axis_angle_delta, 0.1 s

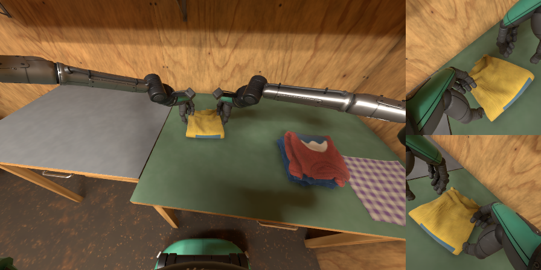R 597 -82 906, 1 16 -99, 98 20 4, 45, tips 15 17 124, 21 77 125, 4 77 125, -13 78 121, -28 79 109. L 603 63 904, -1 -16 -99, -95 31 -4, 46, tips 15 -16 125, 21 -77 126, 4 -77 125, -13 -78 122, -28 -79 109. Base. Head 0 40. Camera 140 0 1292, 67 0 -74, 0 -100 0

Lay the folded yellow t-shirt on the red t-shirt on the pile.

right position: -0.5 0.1 -0.8; rotation: 0.00 0.71 0.70 0.7; thumb: 0.0 0.0 0.0; little: 0.0 0.0 0.0
left position: -0.6 0.0 -0.8; rotation: 0.57 0.59 0.57 0.9; gripper: 4.6; thumb: 0.0 0.0 0.0; middle: 0.0 0.0 0.0; little: 0.0 0.0 0.0
base: 0.0 0.0 0.0
